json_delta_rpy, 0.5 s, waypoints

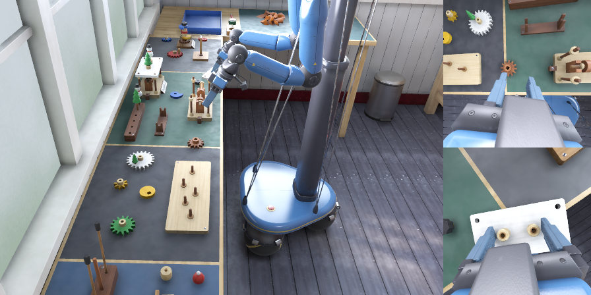R 388 -337 851, 40 -19 -90, -43 -90 0, 94. L 428 282 994, 49 8 -87, -19 -96 -20, 42. Base. Camera 398 1642 1774, -2 -80 -59, -100 0 3

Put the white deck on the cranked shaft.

{"right": {"position": {"x": 0.1, "y": 0.0, "z": -0.7}, "grip": 0.78}, "left": {"position": {"x": 0.1, "y": -0.1, "z": 0.0}}, "base": {"forward": 0.0, "left": -0.2, "turn_left": 0.0}}
